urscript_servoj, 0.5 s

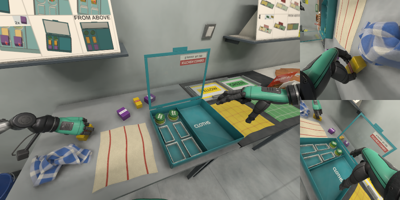R joints 73 105 -66 119 133 -47 -50, 420 -327 202, 16 20 -97, 63 74 25, 96, tips 15 -12 123, 23 106 124, 6 106 125, -10 40 66, -21 39 60. L joints 73 94 -88 116 112 -36 -98, 436 339 34, 50 11 -86, 0 99 13, 35, tips 15 -21 124, 24 -71 125, 6 -71 125, -10 -40 63, -21 -39 57. Torso joints 231. Base. Head 0 33. Camera 150 0 490, 76 0 -66, 0 -100 0
servoj([1.2822, 1.8286, -1.1594, 2.0759, 2.3153, -0.8240, -0.8799]) # right
rq_move(0) # right
set_thumb([0.015, -0.012, 0.123]) # right
set_index([0.023, 0.106, 0.124]) # right
set_middle([0.006, 0.106, 0.125]) # right
set_ring([-0.010, 0.040, 0.066]) # right
set_little([-0.021, 0.039, 0.060]) # right
servoj([1.2727, 1.6356, -1.5300, 2.0204, 1.9515, -0.6310, -1.7126]) # left
rq_move(161) # left
set_thumb([0.015, -0.021, 0.124]) # left
set_index([0.024, -0.071, 0.125]) # left
set_middle([0.006, -0.071, 0.125]) # left
set_ring([-0.010, -0.040, 0.063]) # left
set_little([-0.021, -0.039, 0.057]) # left
set_torso([0.231])
set_base([0.000, 0.000, 0.0000])
set_head([0.0017, 0.5748])

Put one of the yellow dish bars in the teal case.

servoj([1.2827, 1.8303, -1.1605, 2.0763, 2.3173, -0.8239, -0.8823]) # right
servoj([1.2888, 1.6578, -1.4997, 2.0495, 1.9427, -0.6668, -1.6766]) # left
rq_move(200) # left
set_thumb([0.017, -0.044, 0.118]) # left
set_index([0.023, -0.058, 0.123]) # left
set_middle([0.006, -0.059, 0.121]) # left
set_ring([-0.010, -0.041, 0.057]) # left
set_little([-0.021, -0.041, 0.053]) # left
set_base([0.000, 0.000, -0.0002])
